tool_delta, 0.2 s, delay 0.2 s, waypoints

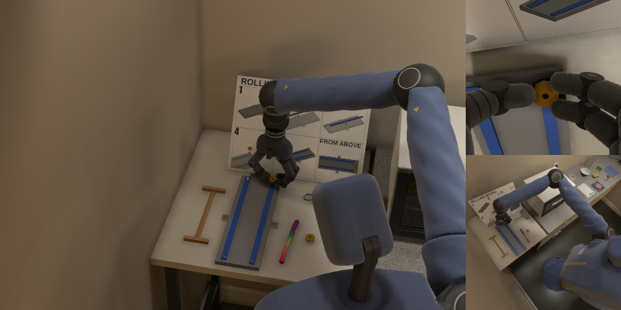R 123 1499 1716, -1 100 1, 91 1 -40, 15, tips 0 -20 158, 15 16 159, -15 19 160. Base. Camera 1527, 0 63 78, 100 0 0

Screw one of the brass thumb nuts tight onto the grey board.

R499500500499500600486t500506497i500495498m500491496 B500500500
